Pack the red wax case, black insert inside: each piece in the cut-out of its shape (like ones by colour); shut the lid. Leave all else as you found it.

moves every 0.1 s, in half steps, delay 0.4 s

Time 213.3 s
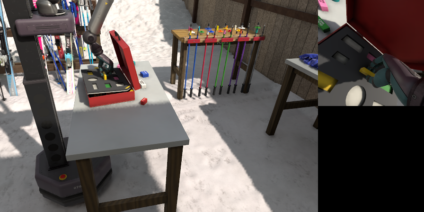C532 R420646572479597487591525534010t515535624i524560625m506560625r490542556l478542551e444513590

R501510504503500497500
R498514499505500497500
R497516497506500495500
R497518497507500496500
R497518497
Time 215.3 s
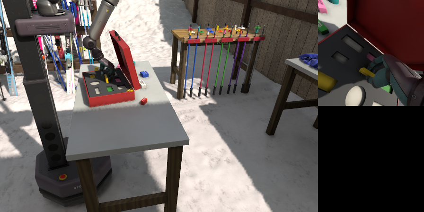C532 R421652575483598492592518535011t515534624i524560625m506560625r490542556l478542551e446522588

R505464520502502501500m499504500r500499504l501498504
R513464548502506499500i499501500r500500503l501498503
R521466573503510497500r500500502
R522472598501512496500r500500502l500500502
R513480612502516494500r500500502
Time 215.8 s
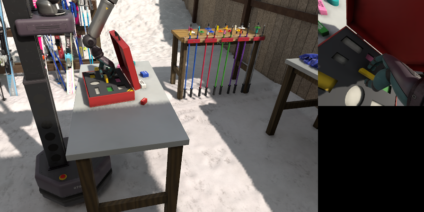C532 R421649576483598492592519535037t515521624i524573625m507573625r490540559l478540555e446519589

R493490625502518494500r500500502l500500501
R470498631502520492500r500500502l500500502
R443508631502522492500
R425514628502524492500
R420520625502524492500
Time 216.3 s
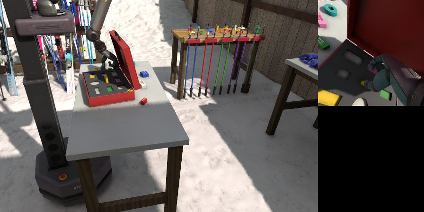C532 R425643587484599493594517530039t515519624i524574625m506574625r490540563l479539558e440508598

R428522627502524492500
R451524632502522492500
R477524637502520492500
R510522638502516492500
R535522637502516492500
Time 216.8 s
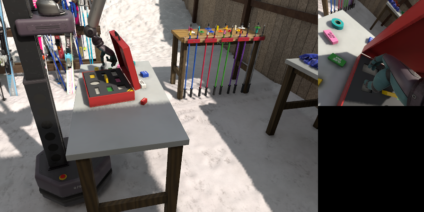C532 R416645614489599497598512516039t515519624i523574625m506574625r490540566l479539560e427509620

R553520634502518492500
R562520632500520492500
R566522625500524492500
R565524614500526492500
R553526590502524494500
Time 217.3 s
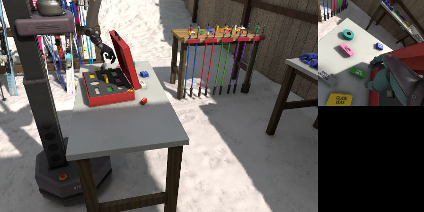C532 R412649637493600499600507505039t515519624i523574625m506574625r490540566l479539560e415512633

R539528566501518496500
R524532538501512498500
R513536520
R506528508
hold
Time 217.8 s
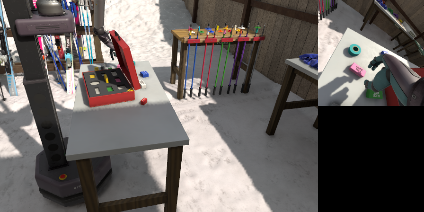C532 R424654661499600499600501490039t515519624i523574625m506574625r490540566l479539560e412519637

hold
hold
hold
R499498498
hold
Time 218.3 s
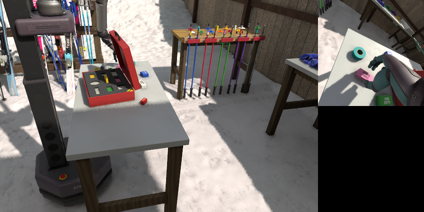C532 R429660668500600499599500484039t515519624i523574625m506574625r490540566l479539560e412527638

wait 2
R499512498
R499526498501498498500
R497538497
R499540498502496499500
R497530497
hold
R499506498
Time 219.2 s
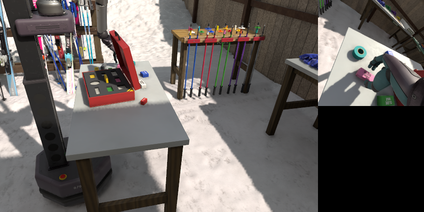C532 R429662668500600500599500484039t515519624i523574625m506574625r490540566l479539560e412528638

hold
hold
Rt500504500i500496500m500495500
hold
Ri500496500
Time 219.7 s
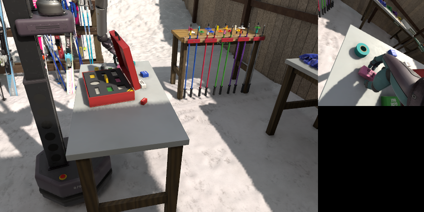C532 R428667668500600501599500485039t515519624i523574625m506574625r490540566l479539560e411533639

Rt500503500i500496500m500495500
Rt500503500i500496500
Ri500496500m500495500
Rt500503500i500496500m500495500
Rt500498500i500496500m501500500
Rt499500500i501500500m500499500
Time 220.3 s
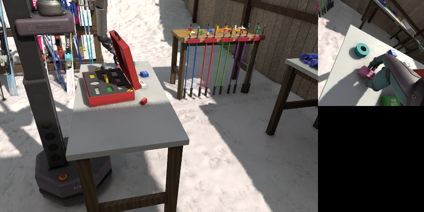C532 R428667668500600501599500485030t515523624i523569625m506569625r490540566l479539560e411533639

Rt500507499i500498500m500497499r500500499l500500499
Rt501515497i499496499m500493498r500500497l501500497
Rt502518496i498493498m500492497
R499496498r500500497l501501497
R499484496t501517496i499491497m499490496r500500497l501501497
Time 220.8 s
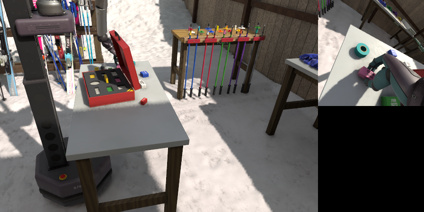C532 R428667668500600501599500485027t515523624i524565625m506565625r490540566l479539560e411533639

R496470493
R487456480500498500500r500500497l500500498
R474450461500496500500r500500497l500500498
R455444433500492500500
R439440407500490500500m500491497r499501498l500501498
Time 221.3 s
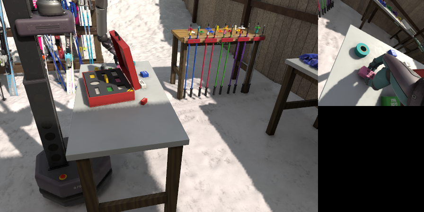C532 R428667668500600500599500485023t515526624i523565625m506564625r491540562l479539556e411533639

R426440389500488500500
R423442376500486500500
R433448366498484501500i499492498r500501499l500501499
R449454358498482501500e508466486
R474464351500478500500e527484479
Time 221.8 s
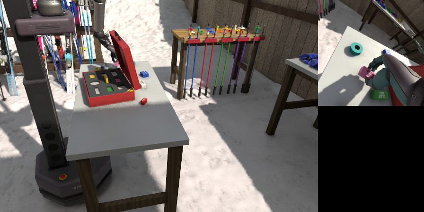C532 R423658661500600501599500489023t515526624i523564625m506564625r491540558l479540553e411523638

R499472346500476500500r500501499
R526484347500474500500
R545492351500472500500
R559498355499472502500
R564500358499474502500
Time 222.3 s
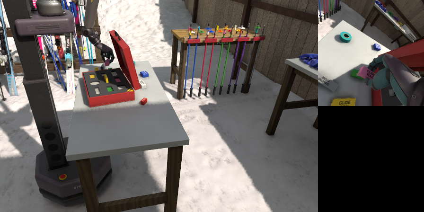C532 R412649639500600500600500498023t515526624i524564625m507564626r490541557l478541552e410514637

R566496365499476502500
R568492374500478500500
R573490384500476500500
R575490393500476500500
R563498410500480500500
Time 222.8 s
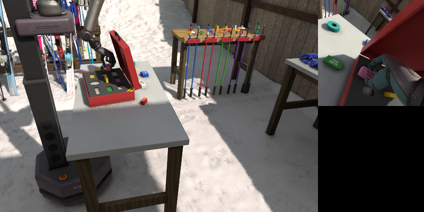C532 R420647609500600500599500517023t515526624i524564625m507564626r490542556l478541551e423518628

R549508431500484500500
R531520457
R517530476500494500500
R507526490
hold
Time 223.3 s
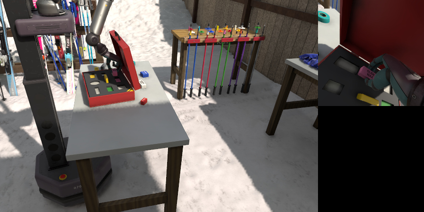C532 R434646587500600500595500531023t515526624i524564625m507564626r490542556l478541551e435520613

hold
hold
hold
hold
hold
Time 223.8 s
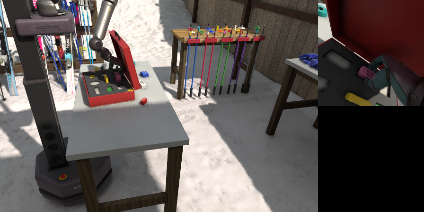C532 R438650582500600500593500536023t515526624i524564625m507564626r490542556l478541551e439525608

R500506500500498500500
R499514502499498502500
R499522502
R500522500
R498518499
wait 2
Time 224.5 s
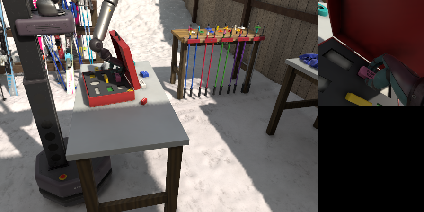C532 R438651582500600500593500536023t515526624i524564625m507564626r490542556l478541551e439526608

R501500498
Re495502509
hold
hold
hold
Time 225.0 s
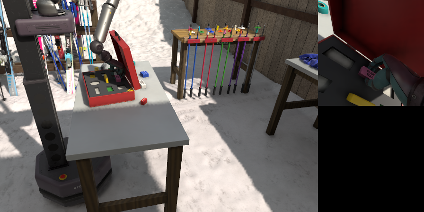C532 R438654582499600499593501537023t515526624i524564625m507564626r490542556l478541551e439528608

Rt501513496i499494498m499493497r500501500
R499496498t500505499i500498499m500498499
Rt500499500i500501500m500501500r500499500
R498492499t500497500i500503500m500503500r500499500
R498480499t500495500i500505500m500505500
R498466501t500484500i500517500m500519499r500500503l500499501
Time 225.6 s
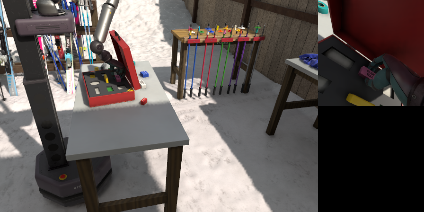C532 R438654582499600499593501537023t515526624i524564625m506564626r490542556l478541551e439529609

R492454506498504499500t500479500i500524500m500524500r500499504l500498505
R483450514498508499500t500483500r500499507l500499504
R468452532496518499500l500499503
R452460551496528499500t500498500r500500504l500500502
R434472568494538498500
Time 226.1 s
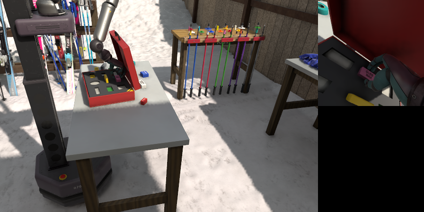C532 R438652582499600499593501537037t515519625i524571625m506571626r490541557l478541551e438526609

R422484582492546498500r500500502l501500502
R413496591490550499500
R411506599490552499500l500500502
R411510607489552501500l500500502
R412512618487550501500r500500501
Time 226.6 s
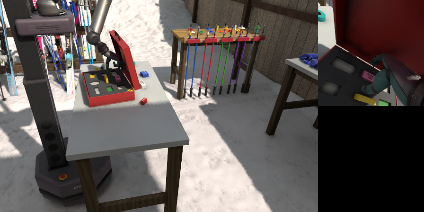C532 R434644587500600498596501527073t515502625i524591625m506590626r490540564l478540556e432517616

R420510631485544502500
R432508641482538503500e423478544
R456502645479528507500
R482498641479520508500
R523490628477520508500
